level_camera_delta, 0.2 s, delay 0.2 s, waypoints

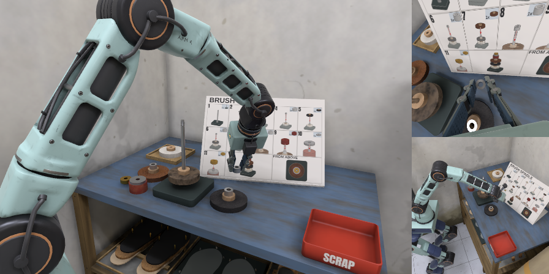R 101 361 807, -8 84 54, 99 0 15, 25. Base. Camera 443, 0 31 95, 100 0 0

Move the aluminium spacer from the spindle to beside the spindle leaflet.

R503538501500510499497 B500501500
